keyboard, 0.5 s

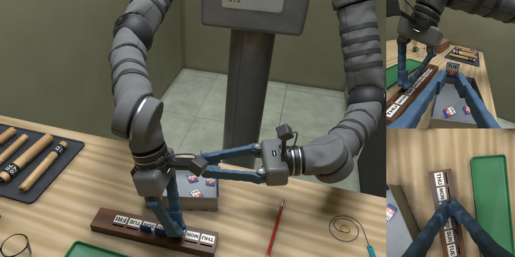R -35 562 399, 23 95 -21, -26 -15 -96, 1. L 31 493 509, -99 12 5, 5 0 100, 18. Camera 613, 0 61 79, 100 0 0

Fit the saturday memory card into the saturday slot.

R> a3 f6 s1 x1 L> x3
